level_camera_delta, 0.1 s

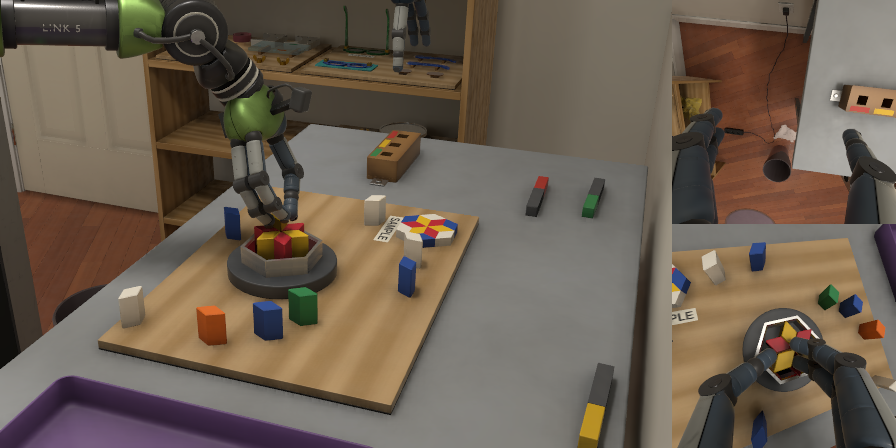R -64 404 883, 28 88 -39, -49 -22 -84, 15, tips 0 -17 145, 12 15 146, -12 16 147. L 130 344 1429, 10 99 4, -34 7 -94, 126, tips 0 75 145, 12 -74 147, -12 -74 147. Camera 491, 0 43 90, 100 0 0

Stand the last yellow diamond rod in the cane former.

R500500500500500500505t500498500i500502500m500502500 L500500500500500500500
